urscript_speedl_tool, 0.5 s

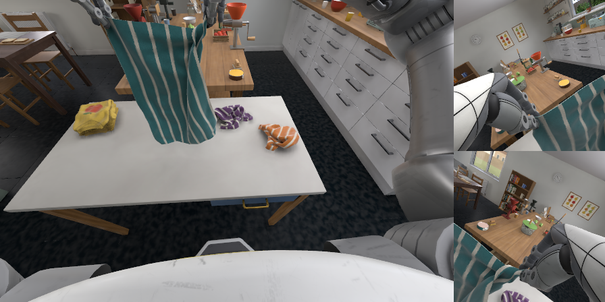R -40 94 472, -23 95 21, -24 -27 93, 0, tips 17 41 134, 25 53 135, 6 53 135, -11 51 132. L -283 94 453, 20 95 24, -10 27 -96, 0, tips 17 -44 136, 26 -56 136, 6 -54 136, -12 -51 131. Base. Camera 1412, 0 80 60, 100 0 0

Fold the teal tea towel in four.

speedl(in_tool([-0.020, -0.013, 0.035, 0.04, 0.20, 0.07]), a=5) # right
rq_move(255) # right
set_thumb([0.000, 0.000, 0.000]) # right
set_index([0.000, 0.000, 0.000]) # right
set_middle([0.000, 0.000, 0.000]) # right
set_ring([0.000, 0.000, 0.000]) # right
speedl(in_tool([0.017, -0.004, -0.001, 0.00, 0.00, 0.00]), a=5) # left
rq_move(255) # left
set_thumb([0.000, 0.000, 0.000]) # left
set_index([0.000, 0.000, 0.000]) # left
set_middle([0.000, 0.000, 0.000]) # left
set_ring([0.000, 0.000, 0.000]) # left
set_base([0.000, 0.000, 0.000])
